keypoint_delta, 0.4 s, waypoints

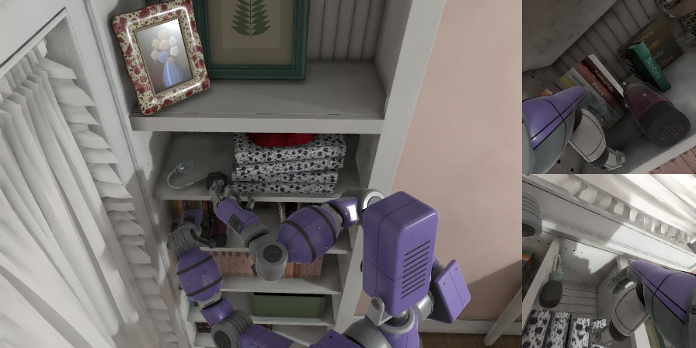R -75 717 715, 6 10 99, -91 -41 10, 69, tips 15 5 125, 24 89 125, 6 89 125, -10 40 66. L -230 1053 870, -7 95 32, -2 32 -95, 55, tips 16 -11 124, 21 -81 126, 4 -81 126, -12 -85 121. Camera 2285, -1 68 74, 100 1 0

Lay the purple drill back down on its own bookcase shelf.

R500500500496497500505501499t500500500i500500500m500500500r500500499 L501465479499499505499502496t499498500i500501500m500499500r500504500
